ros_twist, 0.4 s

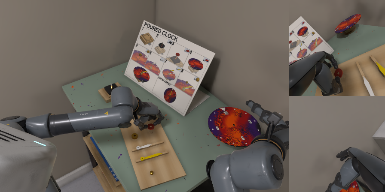R 636 -27 353, 67 73 -16, 70 -68 -21, 96, tips 17 -13 122, 29 106 123, 6 107 125, -18 107 121. L 533 327 44, 0 0 -100, -100 9 0, 13, tips 17 -26 108, 26 -65 109, 6 -45 65, -13 -42 58. Camera 129 -144 783, 46 57 -68, 77 -63 -1

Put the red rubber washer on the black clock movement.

right_twist: {linear: {x: 0.000, y: 0.000, z: 0.000}, angular: {x: 0.00, y: 0.00, z: 0.00}}
right_gripper: {position: 0.096}
right_thumb: {thumb_x: 0.000, thumb_y: 0.000, thumb_z: 0.000}
right_index: {index_x: 0.000, index_y: 0.000, index_z: 0.000}
right_middle: {middle_x: 0.000, middle_y: 0.000, middle_z: 0.000}
right_ring: {ring_x: 0.000, ring_y: 0.000, ring_z: 0.000}
left_twist: {linear: {x: 0.006, y: 0.074, z: 0.041}, angular: {x: 0.00, y: 0.00, z: 0.00}}
left_gripper: {position: 0.000}
left_thumb: {thumb_x: 0.000, thumb_y: 0.000, thumb_z: 0.000}
left_index: {index_x: 0.000, index_y: 0.000, index_z: 0.000}
left_middle: {middle_x: 0.000, middle_y: 0.000, middle_z: 0.000}
left_ring: {ring_x: 0.000, ring_y: 0.000, ring_z: 0.000}
